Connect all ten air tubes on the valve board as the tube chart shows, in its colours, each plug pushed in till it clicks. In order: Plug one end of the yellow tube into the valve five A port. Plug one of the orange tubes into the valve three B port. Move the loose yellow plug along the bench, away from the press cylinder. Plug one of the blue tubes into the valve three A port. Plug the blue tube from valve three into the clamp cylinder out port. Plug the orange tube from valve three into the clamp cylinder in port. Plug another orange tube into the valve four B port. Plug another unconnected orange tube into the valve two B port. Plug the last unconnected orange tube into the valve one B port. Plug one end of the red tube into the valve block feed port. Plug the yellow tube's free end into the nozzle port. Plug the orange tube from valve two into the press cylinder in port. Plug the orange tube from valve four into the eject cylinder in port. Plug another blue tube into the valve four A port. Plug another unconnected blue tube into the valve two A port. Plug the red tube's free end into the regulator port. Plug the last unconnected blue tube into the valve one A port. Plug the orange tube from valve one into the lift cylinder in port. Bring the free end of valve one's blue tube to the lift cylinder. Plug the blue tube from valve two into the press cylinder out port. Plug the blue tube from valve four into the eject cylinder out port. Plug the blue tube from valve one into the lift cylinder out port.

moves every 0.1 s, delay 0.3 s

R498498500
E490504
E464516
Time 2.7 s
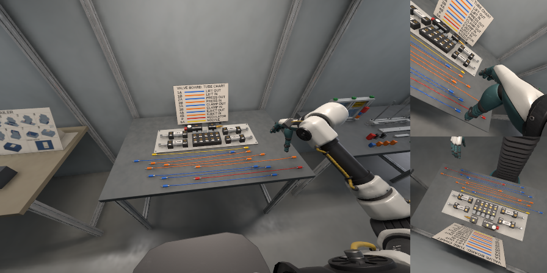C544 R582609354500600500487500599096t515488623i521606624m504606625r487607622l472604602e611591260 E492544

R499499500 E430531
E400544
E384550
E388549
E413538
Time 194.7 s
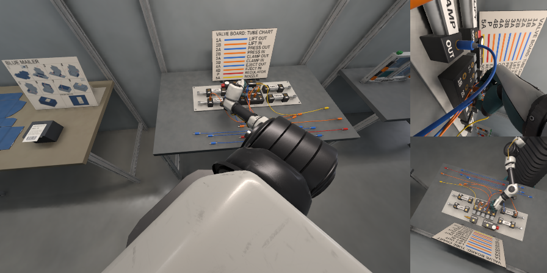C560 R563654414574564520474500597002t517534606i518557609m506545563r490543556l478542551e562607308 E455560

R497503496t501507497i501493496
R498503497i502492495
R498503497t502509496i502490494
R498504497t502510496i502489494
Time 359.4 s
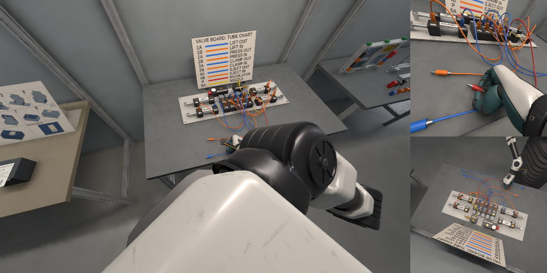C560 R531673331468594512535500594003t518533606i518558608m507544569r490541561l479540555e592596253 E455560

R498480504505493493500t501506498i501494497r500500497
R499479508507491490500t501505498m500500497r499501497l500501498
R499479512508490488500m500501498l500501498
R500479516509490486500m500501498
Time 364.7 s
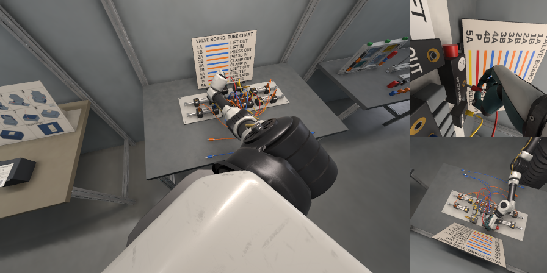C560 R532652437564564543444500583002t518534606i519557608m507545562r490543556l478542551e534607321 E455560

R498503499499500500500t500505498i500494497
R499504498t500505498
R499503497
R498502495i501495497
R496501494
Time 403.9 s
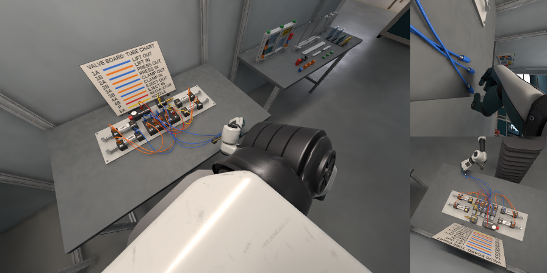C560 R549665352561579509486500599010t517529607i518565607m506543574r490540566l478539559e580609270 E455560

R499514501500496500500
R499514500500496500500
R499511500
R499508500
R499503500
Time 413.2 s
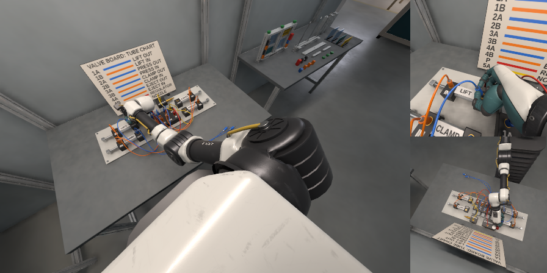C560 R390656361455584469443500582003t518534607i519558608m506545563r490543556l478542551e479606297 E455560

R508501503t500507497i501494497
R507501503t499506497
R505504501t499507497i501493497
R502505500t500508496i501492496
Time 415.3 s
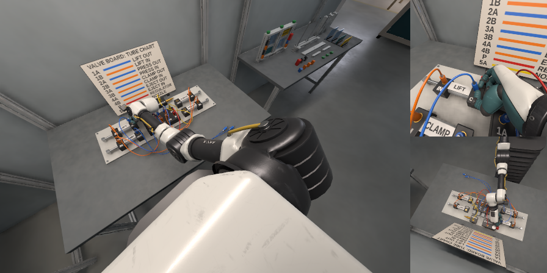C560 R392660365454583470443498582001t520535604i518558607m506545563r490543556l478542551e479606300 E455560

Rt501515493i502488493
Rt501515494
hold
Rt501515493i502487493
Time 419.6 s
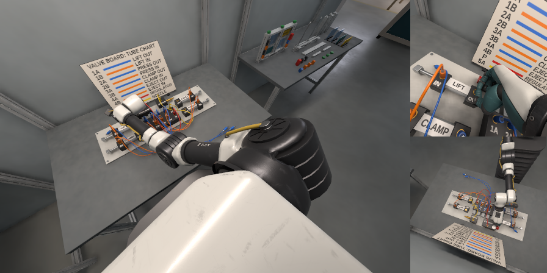C560 R394658363479597485442500582000t517540607i519552608m506544574r490540566l479539560e474603294 E455560

R499503498m500500497r500500497l501500497
Rm500500497r500501498l501501498
Rm500500497
Rr500501499
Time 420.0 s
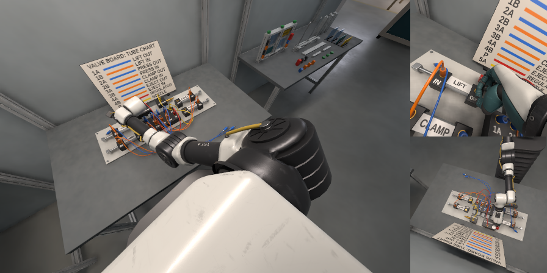C560 R394660363479597485442500582000t517540606i519551607m507544572r490540563l478539557e474603294 E455560

hold
Rt500501499i500499499
R500497499t500496500i499505500m500500502r500500502l500500501
R500496499t500491501i499512501r500499503l500500502
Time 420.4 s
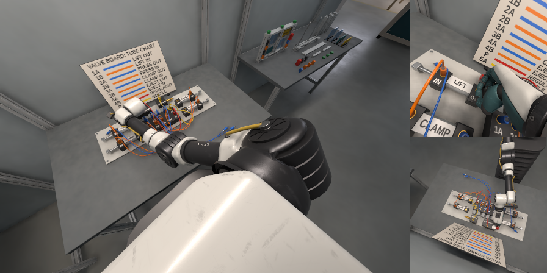C560 R394661363479597485442500582000t518539606i519551607m507544568r490541561l479540555e474603294 E455560

R500495499t500490502i498513501m500500502r500499504
R501492499m500500502l500500502
R502488499499500501500t500497500m500500504
R503480501498500502500
R505470502497500503500t500500499l500499501
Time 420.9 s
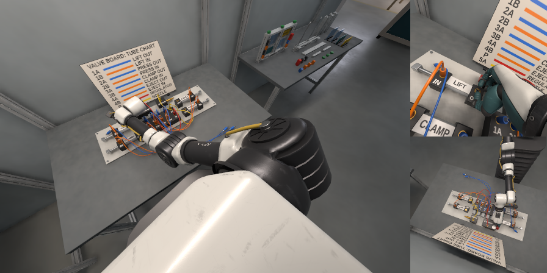C560 R394659363479597485442500582009t517530608i518564608m507544571r491540565l479540558e474603294 E455560

R513462503497500505500
R526457502496500507500
R541462500
R551471498498499502500
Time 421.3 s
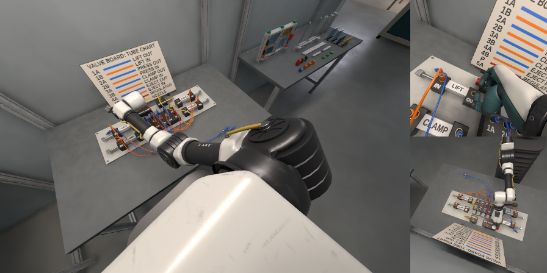C560 R396649364475595482443500582010t517529607i517565608m507544574r491540566l479539559e476605293 E455560

R557484497501499498500
R560491497503499495500
R561496496505499492500
R561497496507499490500
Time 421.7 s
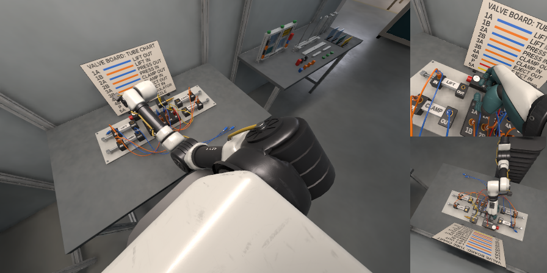C560 R413638364471594481442499582010t517529607i517565608m507544574r491540566l479539559e487614292 E455560

R561499496508499489500
R562500496508499488500
R561501496508499488500
R562501497509499487500
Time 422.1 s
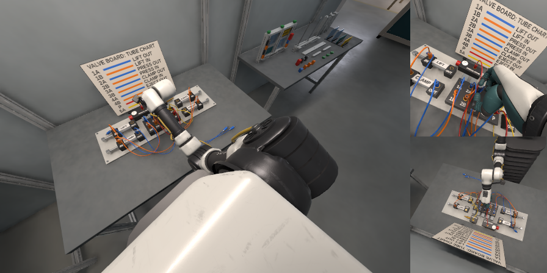C560 R437637363482598489442498581010t517529607i517565608m507544574r491540566l479539559e502622289 E455560

R560502497509500487500
R560503497509500487500
R559504496509499487500
R560504496510499486500
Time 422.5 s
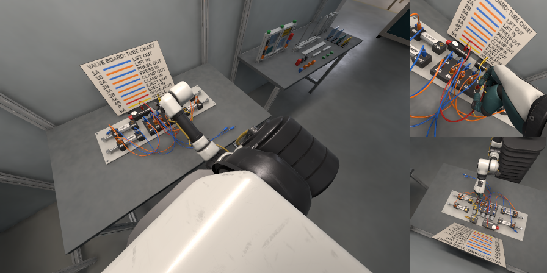C560 R461638363498600500441498580010t517529607i517565608m507544574r491540566l479539559e519626286 E455560

R559506496510499486500
R559508497510500487500
R559510497509500487500
R558513497509500487500
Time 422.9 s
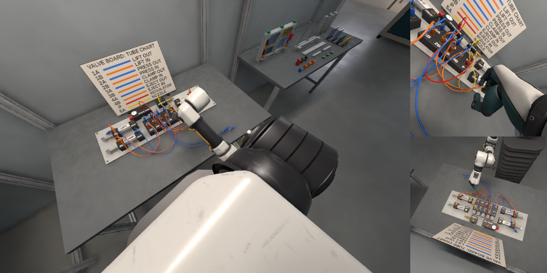C560 R485640362515598513440499580010t517529607i517565608m507544574r491540566l479539559e541626284 E455560

R556516497509499487500
R556519497509499488500
R554522498508499489500
R553525498508500489500
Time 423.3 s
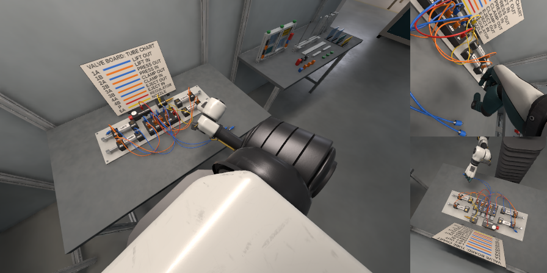C560 R509645361532591525439499579010t517529607i517565608m507544574r491540566l479539559e569616281 E455560

R549528499507500490500
R543529499506500492500
R533527499504500494500
R523524499502500496500
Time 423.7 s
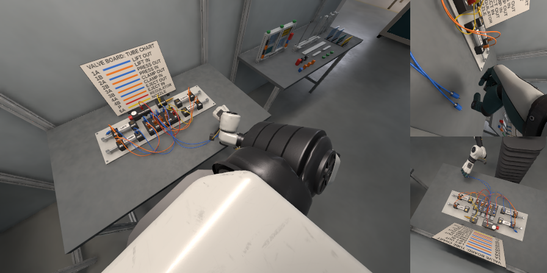C560 R529654361544583534439500579010t517529607i517565608m507544574r491540566l479539559e588599281 E455560

R512516499501500498500
R505508499
hold
hold
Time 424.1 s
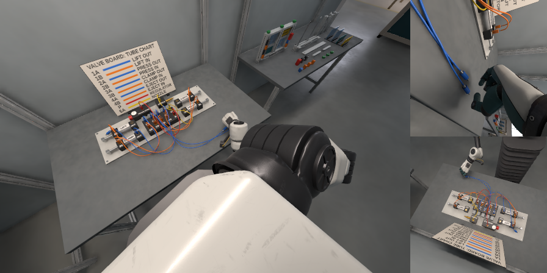C560 R540664361548579538438500579010t517529607i517565608m507544574r491540566l479539559e591597278 E455560

hold
hold
R498499501
R497499502
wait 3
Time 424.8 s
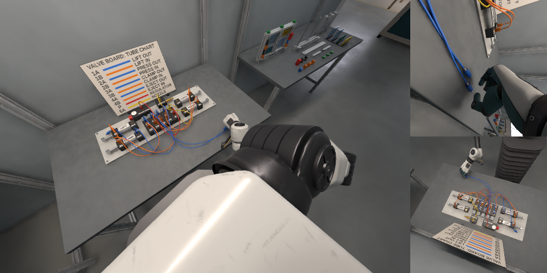C560 R541665361548579538438500579010t517529607i517565608m507544574r491540566l479539559e591597278 E455560

R497504500500501500500
R496509500500503500500
R496513500
R497513500501502499500
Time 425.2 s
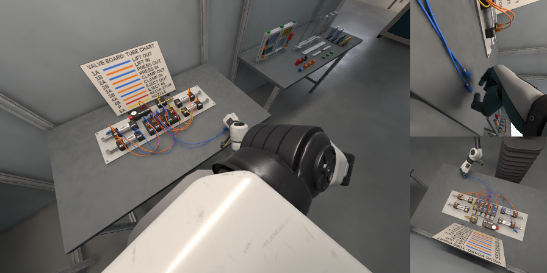C560 R540665361548579538439500579010t517529607i517565608m507544574r491540566l479539559e590598277 E455560

R498511500
R498507500
R498503500
R498501501
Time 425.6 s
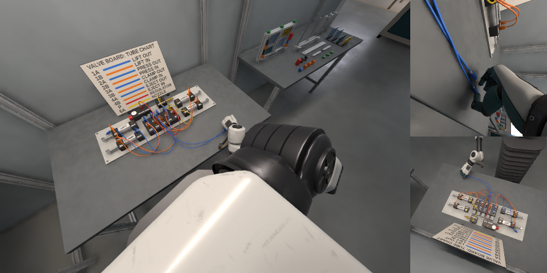C560 R540670361550578537441500581010t517529607i517565608m507544574r491540566l479539559e584605272 E455560

R497500503
R496501504
hold
R498500501
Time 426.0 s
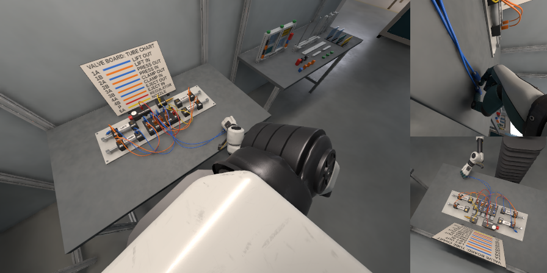C560 R539672362550578537441500581010t517529607i517565608m507544574r491540566l479539559e583607272 E455560

hold
hold
hold
R499500500t501505500i501495500
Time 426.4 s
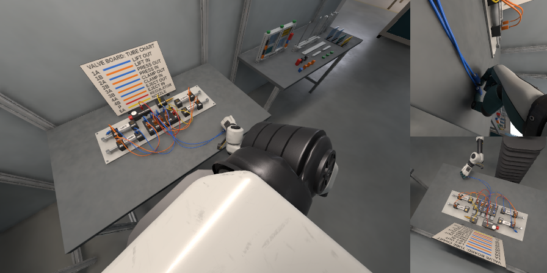C560 R539672363550578537441500581010t517529606i518565608m507544574r491540566l479539559e582607272 E455560

hold
R500501499
R500501499499500500500t500502500i500495500
Rt500498500
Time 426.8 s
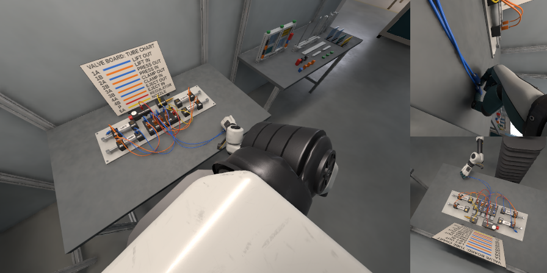C560 R538672363550578537441500581005t517532606i518562608m507544574r491540566l479539559e582607272 E455560

Rt500498499i500499499
Rt501501498i501498498m500500497r499501498l500500498
Rr500500497
Rt501503499i501497499m500500497r500500497l501500497
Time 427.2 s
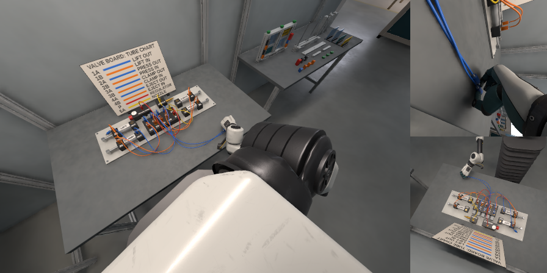C560 R538672363549579537441500581004t517532606i518559608m507544574r491540566l479539559e582607272 E455560

Rt500502500i500497500m500500497r500500497
Rm500500497r500500497l501501498
R500500499m500500497r500500497l500500498
R500499499t500502499i501496499m500500497r500500497l500500498
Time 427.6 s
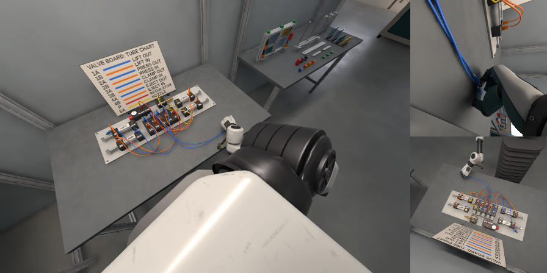C560 R539672363550579536441500581003t518534605i519559607m507544571r490540562l479539556e582607272 E455560

R500498499
R500497500m500500497r500501498l500501498
Rt500502500m500501498
Rt500501500i500497499m500501500r499502500l500501500
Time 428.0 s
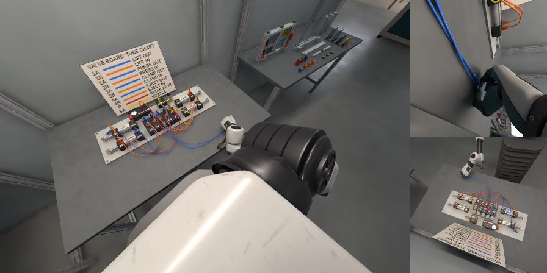C560 R539672362550579536441500581002t518534606i519559608m507544567r490540559l479540554e583607272 E455560

Rm500500502r499501501l500500501
Rr500501502l500500502
hold
R499497500t500502499i501496498m500500501r500500501
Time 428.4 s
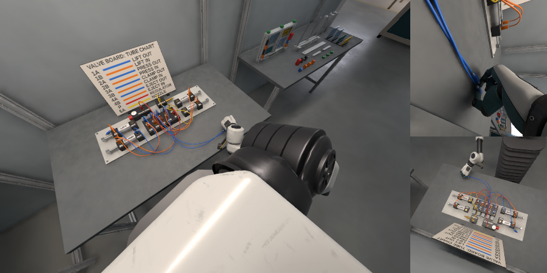C560 R539671362550579536441500581003t518533606i518559608m507545566r490542558l478541553e583607272 E455560

R499492500502499498500t500505498i501494497m499500500l501500500
R498484499503498496500t500506497i501493496m500500498r500500498l500500498
R498472499505496494500i501493496m500500497l500501498
R495461500505495493500t500507497i501492496r500501497l500501498
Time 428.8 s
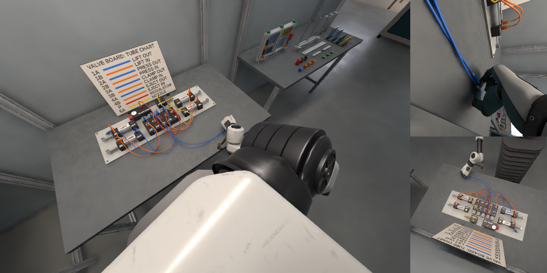C560 R539670362550578537441500580002t518533606i519558608m507544567r490542560l478541554e583606273 E455560

R485455501505495496500m500501498l500501498
R472455502503496502500t501508497i502491496
R462465503499497510500t501509495i502490494m500501499r500501499
R457478503495498516500t500507497i501492496m500500499
